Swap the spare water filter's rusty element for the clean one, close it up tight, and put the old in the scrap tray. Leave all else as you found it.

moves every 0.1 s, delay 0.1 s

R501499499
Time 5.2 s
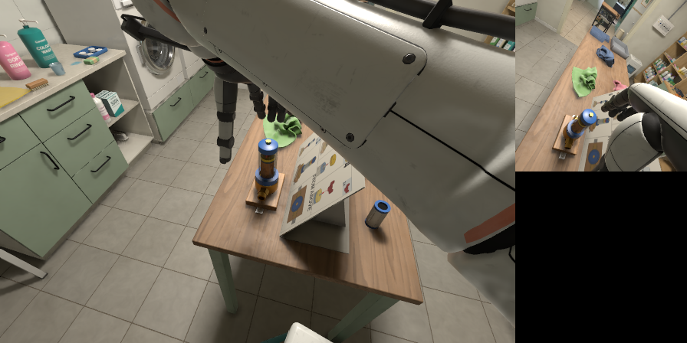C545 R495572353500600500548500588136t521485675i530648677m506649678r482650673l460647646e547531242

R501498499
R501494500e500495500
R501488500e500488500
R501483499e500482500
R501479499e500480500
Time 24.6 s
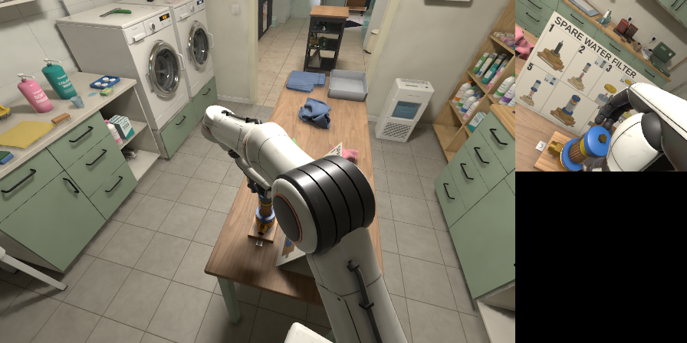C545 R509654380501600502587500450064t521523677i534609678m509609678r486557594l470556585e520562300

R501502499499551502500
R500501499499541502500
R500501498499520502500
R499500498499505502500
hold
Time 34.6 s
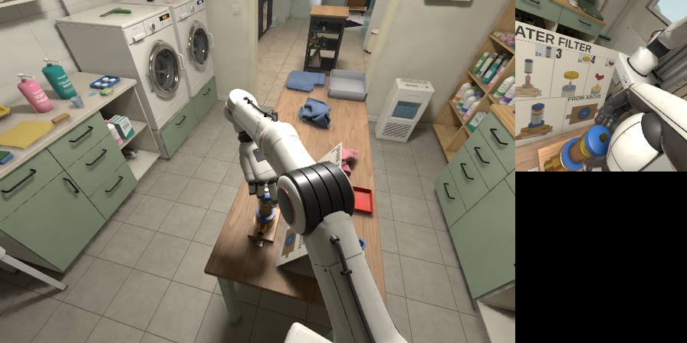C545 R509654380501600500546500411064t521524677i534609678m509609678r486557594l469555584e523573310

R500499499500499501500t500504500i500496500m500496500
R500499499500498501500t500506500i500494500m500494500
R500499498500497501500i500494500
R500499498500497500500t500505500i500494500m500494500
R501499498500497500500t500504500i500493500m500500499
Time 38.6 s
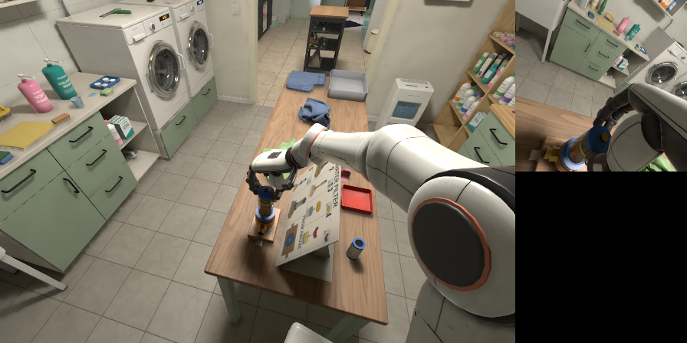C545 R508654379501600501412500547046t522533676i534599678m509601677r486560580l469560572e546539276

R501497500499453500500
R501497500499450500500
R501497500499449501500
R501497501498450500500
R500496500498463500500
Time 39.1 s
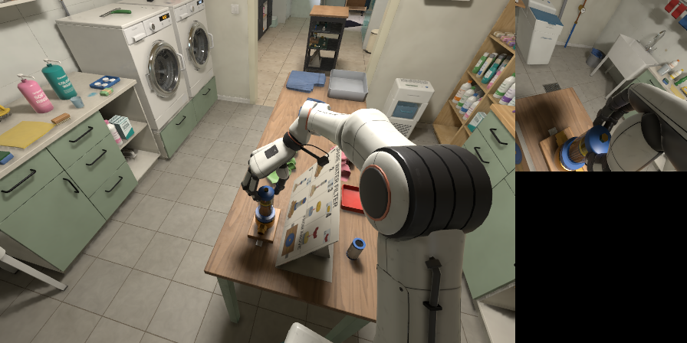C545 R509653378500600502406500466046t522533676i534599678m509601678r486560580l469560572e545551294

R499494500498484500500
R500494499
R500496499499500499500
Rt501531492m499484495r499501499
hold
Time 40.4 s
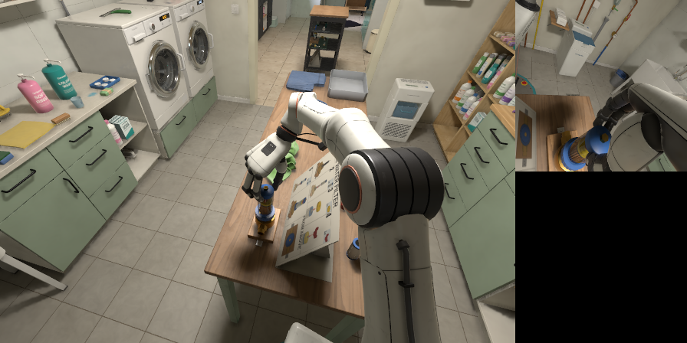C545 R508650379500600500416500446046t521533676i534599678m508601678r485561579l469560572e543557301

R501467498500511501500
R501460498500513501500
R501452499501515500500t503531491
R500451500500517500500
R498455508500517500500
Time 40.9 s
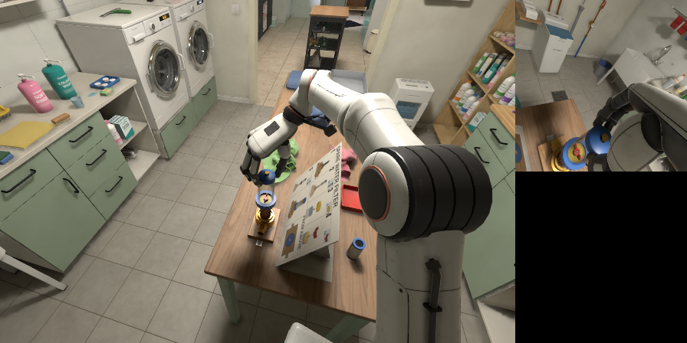C545 R508628379500600500405500470046t521533676i534599678m508601678r485561579l469560572e545548292

R496465520500517500500
R493487533500517500500
R492507542501517501500
R492521544501517501500
R492525541502516500500
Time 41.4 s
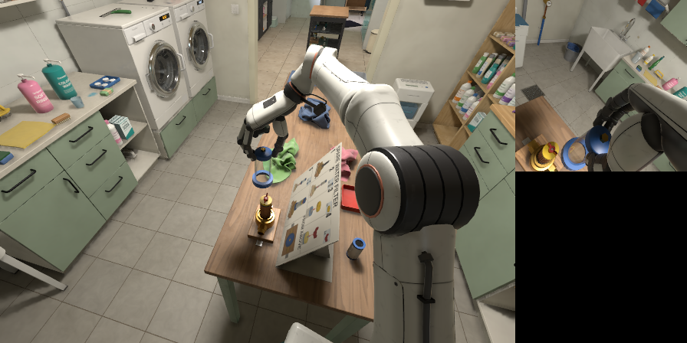C545 R505624398500600498400500502046t521533676i534599678m508601678r485561579l469560572e545555299

R492530536502509500500
R493535533
R495541529
R495544524
R496545517t504531492m500483494
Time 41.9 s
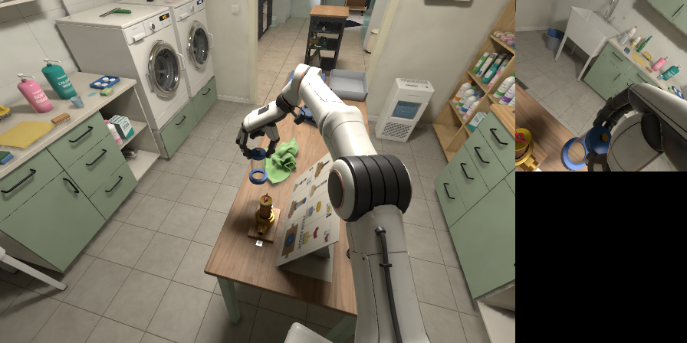C545 R501644415500600498401500511046t521533676i534599678m508601678r485561579l469560572e543573314

R498544512
R499541507
R500536504
R500529501502500500500
R500524500
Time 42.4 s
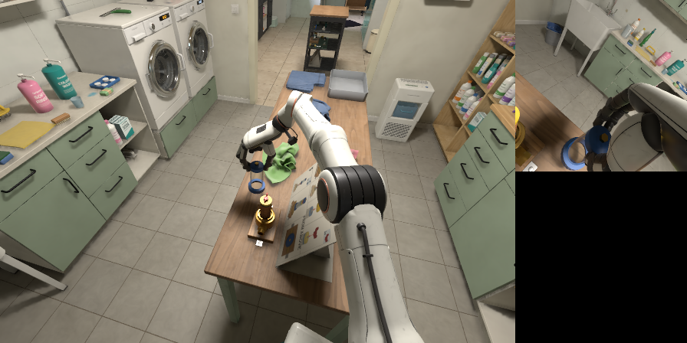C545 R501665419500600499401500511046t522533676i534599678m509601677r485561579l469560572e542583319

R500517499
R501511499
R501505498
hold
hold
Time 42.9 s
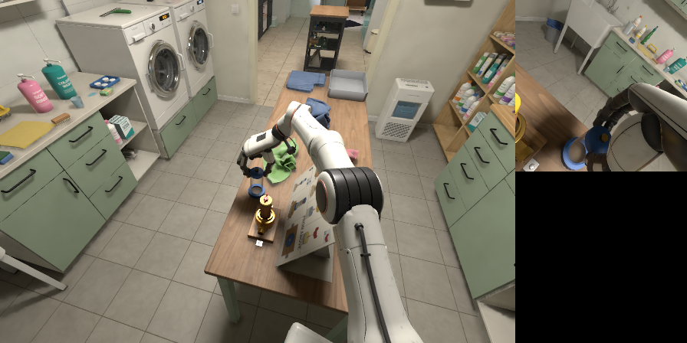C545 R501671419500600500401500511046t522533676i534599678m509601677r485561579l469560572e542584320

hold
R500499499
R500501499
R500503498
R500498498
R501498498
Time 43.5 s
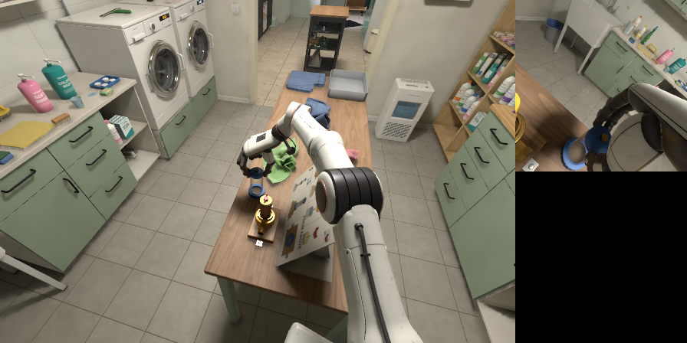C545 R500671419500600500401500511046t522533676i534599678m509601677r485561579l469560572e542584320

hold
hold
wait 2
R501499499500501500500t501528493i498486497m500485495
R501499499500503500500t500513498i499494499m500493498
R501499498500503500500t500499500i500501500m499500500
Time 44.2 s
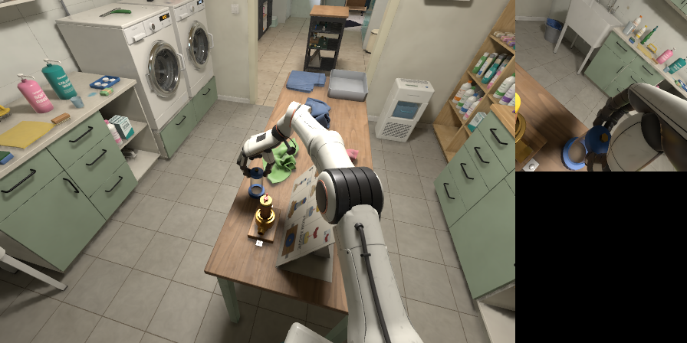C545 R501671419500600500401500512046t522533676i534599678m509601677r485561579l469560572e542584319

R500499498500503500500m500501500
Rt501499500i500502500m500502500
R500499499501502500500t501499500i500502500m500502500
R501499499501503500500t501497500i500504500m500504500
R501497498t500493500i500509500m500508500r500498506l501497504
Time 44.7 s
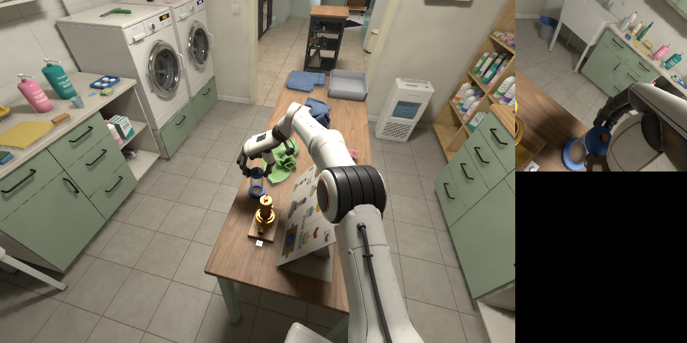C545 R500671419500600500401500517052t522530677i534602678m508604678r485561579l469560572e542581318

R500487499500495500500t499494500i500507500r500498505l500498504
R500475497500489500500m500503500r500497510l501497508
R499468489500488500500m500499500l501499504
R497468479500490500500r500500505l501500502
R494475466500491500500r500500503l501500502
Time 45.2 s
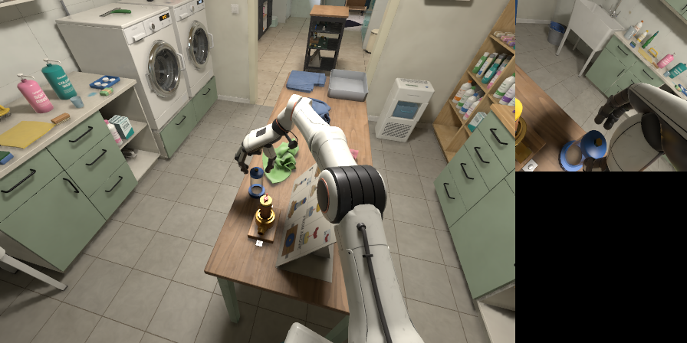C545 R500661416500600501400500504065t522524677i534609678m508610678r486557589l469556580e542578317

R492485455499492500500r500500503
R491489450498491500500r500500503l500500502
R491490450499491500500r500500502l500500503
R492491453499492500500
R492491456498492500500
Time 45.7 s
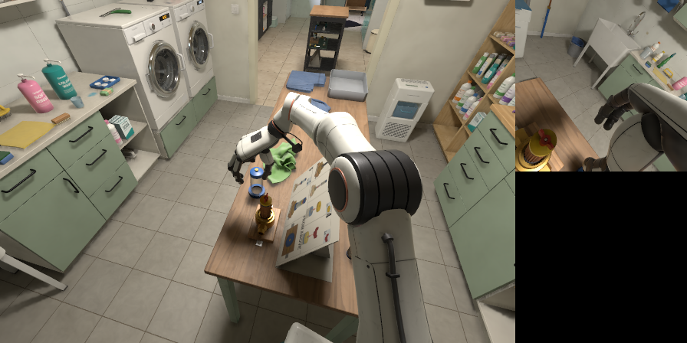C545 R496654393499600502401500488065t521524677i534609678m508609678r486557593l469556583e541557301

R493492462498493500500l501499501
R495495469498494499500
R496497476498495499500
R497500481499496500500
R498501488
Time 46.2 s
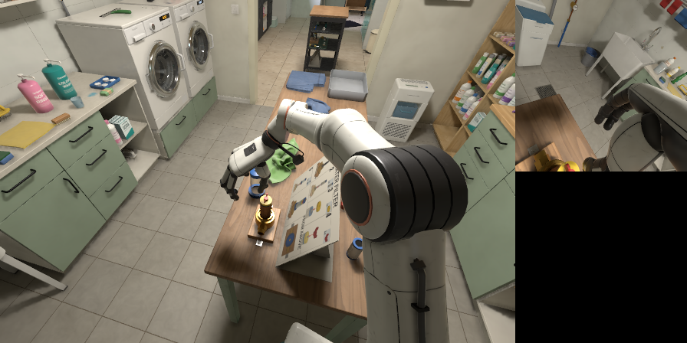C545 R492652377500600501403500477065t521524677i534609678m508609678r486557594l470555585e540550293

hold
R501499499
R501499499499500500500
hold
hold
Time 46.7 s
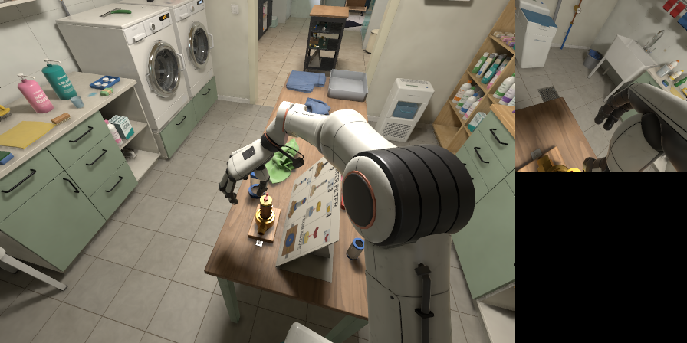C545 R492652375500600500403500476065t521524677i534609678m508609678r486557594l470555585e540550293

R500501499
R500503499
R500504498
R501504498
R501504498
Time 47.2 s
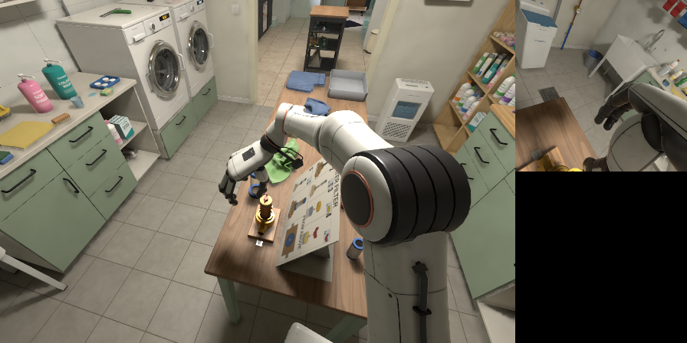C545 R492654375500600500403500476065t521524677i534609678m508609678r486557594l470555585e540550293

R501504499
R500504499
R500504499
R500504499
R500504499
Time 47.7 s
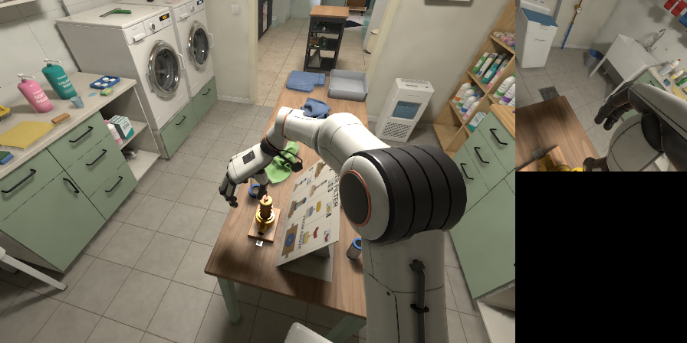C545 R492657375500600500403500476065t521524677i534609678m508609678r486557594l470555585e539551294

R501504498
R501504498
R501504499
R500504499
R500504499
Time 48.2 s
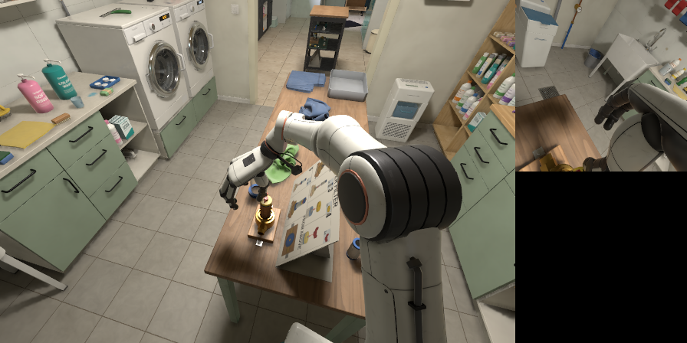C545 R492659375500600500403500476065t522524677i534609678m508609678r486557594l470555585e539552295

R501499498
hold
hold
R500499499
hold
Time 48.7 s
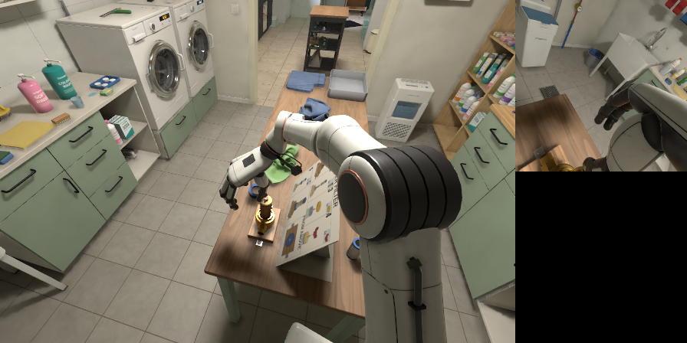C545 R492659375500600500403500476065t521523677i534609678m508609678r486557594l470555585e539552295

hold
R503497494
R506496490t500501500
R508497490
R508498492
R509499494t501498500
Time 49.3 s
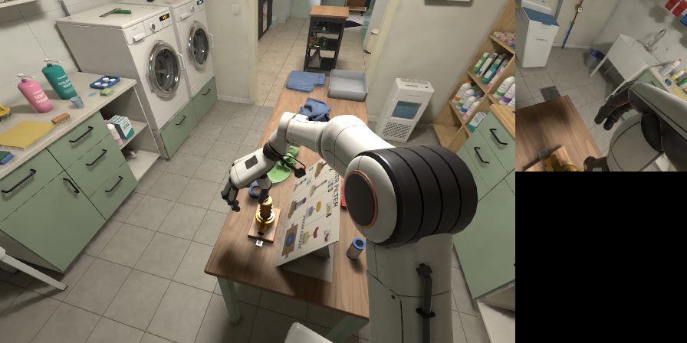C545 R495659372500600500403500476062t521526676i534609678m508609678r486557594l470555585e541549292

R510499496
R511499498
R511499501t501497501
R512499507
R512499513
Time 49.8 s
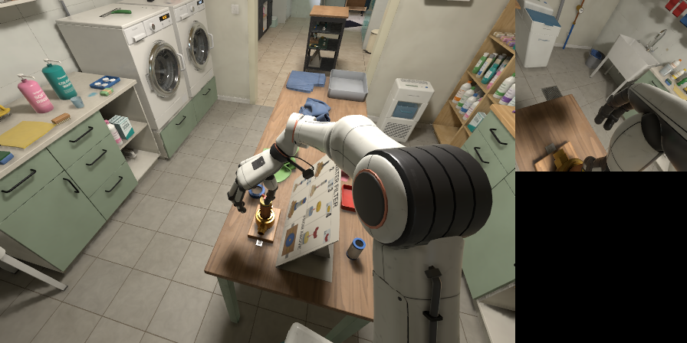C545 R500658372500600500403500476064t522525677i534609678m508609678r486557594l470555585e543549292

R508499516t500497500
R501499518t499498500
R491499515t498498499
R485499511t497500499
R482499503
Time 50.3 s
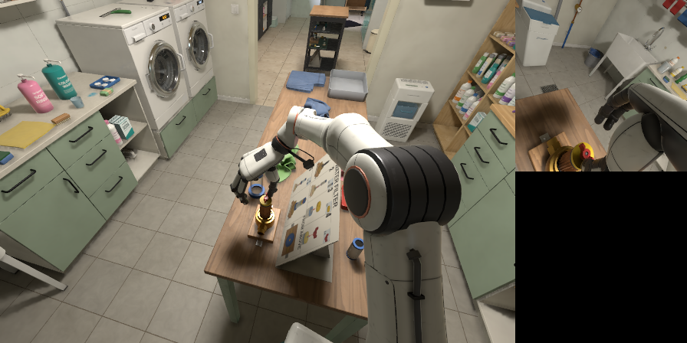C545 R499659380500600499403500476068t523520677i534609678m508609678r486557594l470555585e542554298

R482498494t498503500
R485498486t499504500
R491499482t500504500
R499499480t501504500
R507499481
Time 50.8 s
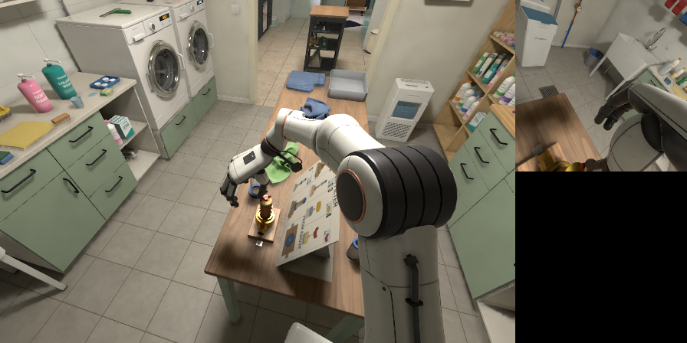C545 R492658375500600500403500476064t519524676i534609678m508609678r486557594l470555585e540551294

R514498486t502502500
R518499492t502500500
R519499500t503499500
R518499508
R512499515t501497501
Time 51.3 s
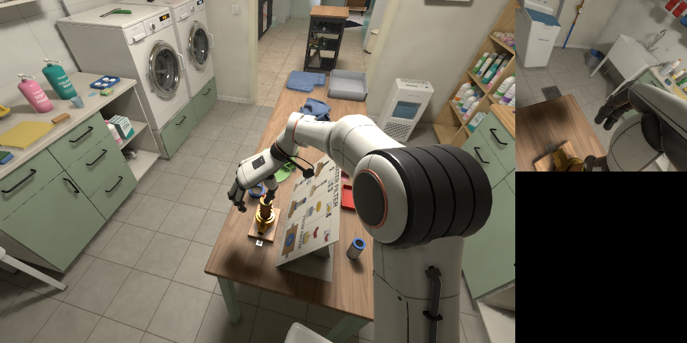C545 R501658373500600501403500476061t523527676i534609678m508609678r486557594l470555585e543549293

R505500517
R496500517t498496500
R489499514t497498500
R483498507
R481498500t497502500
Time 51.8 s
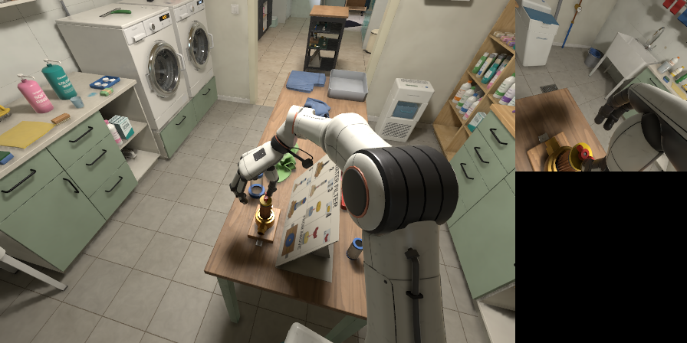C545 R499658381500600500403500476067t523521677i534609678m508609678r486557594l470555585e542554298

R482498491
R487499485t499504499
R494499481t500504499
R502499480t501504499
R510498482
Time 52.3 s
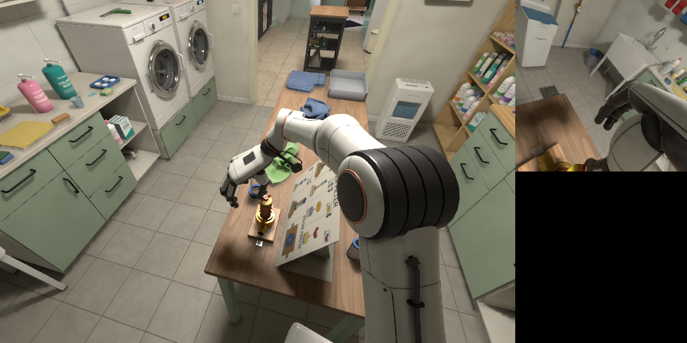C545 R493658374500600500403500476063t519525676i534609678m508609678r486557594l470555585e540551294

R516499487t502501500
R519499496t503500501
R519499504t503498501
R516499511
R509500516t500496501
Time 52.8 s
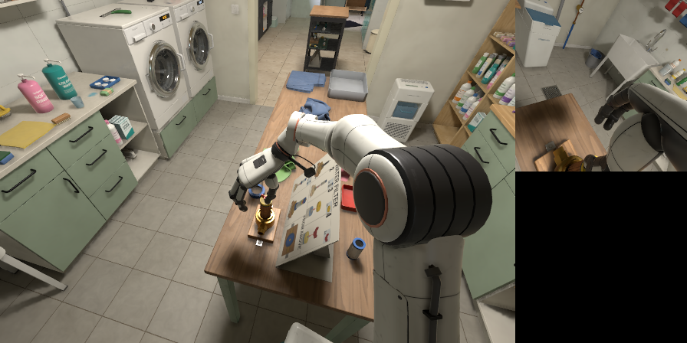C545 R501658373500600501403500476061t523527676i534609678m508609678r486557594l470555585e542549292

R501499518t499496501
R494499517
R486499511t496499500
R482499504t496500499
R481498496t497502499
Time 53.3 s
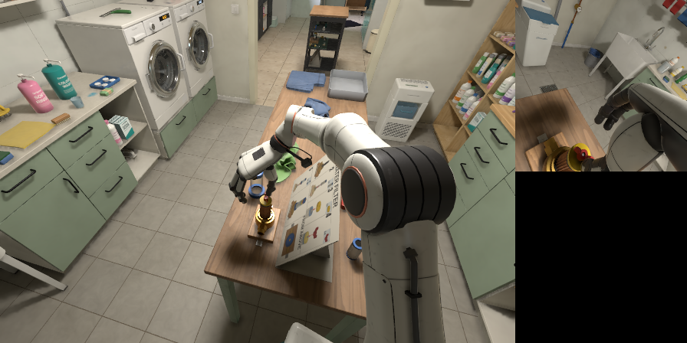C545 R497658381500600499403500476068t521521677i534609678m508609678r486557594l470555585e541555299

R484498489
R490498483t500504499
R497499479
R505499480t501503500
R512499484t502502500
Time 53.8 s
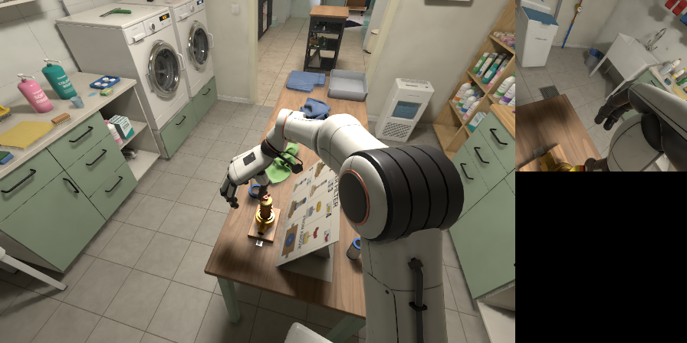C545 R493658373500600500403500476064t519525676i534609678m508609678r486557594l470555585e540550293

R518499491
R520499498t503499500
R518499507
R514499514t502497501
R505499517t500496501
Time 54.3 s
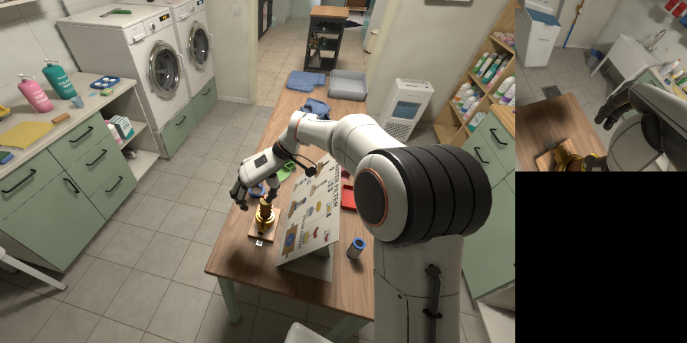C545 R502658374499600500403500476062t523526676i534609678m508609678r486557594l470555585e543550293

R498499518
R490499514t497498500
R484499509
R481499501t496501500
R482499494t497503500
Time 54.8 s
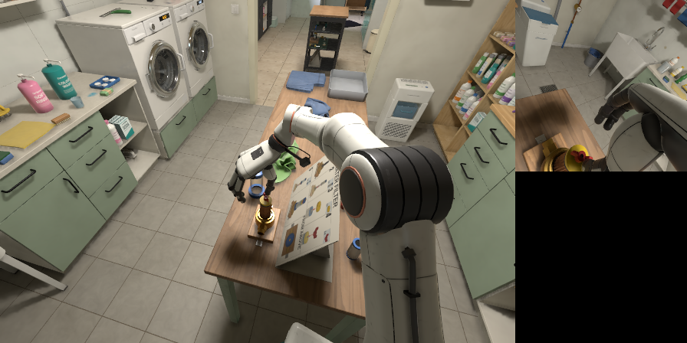C545 R497658381500600499403500476067t522521677i534609678m508609678r486557594l470555585e541555299

R490498494
R497498497t500504500
hold
Rt502503499
hold
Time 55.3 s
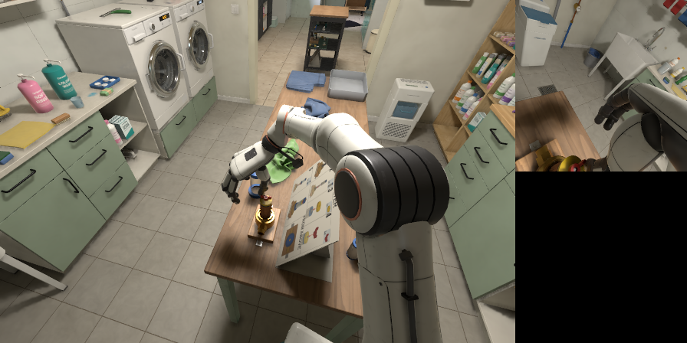C545 R493658380500600500403500476065t519524677i534610678m508609678r486557594l470555585e540554298

R499499492
R496499484t502501500
R499498480
R506499481
R514499486t503500500
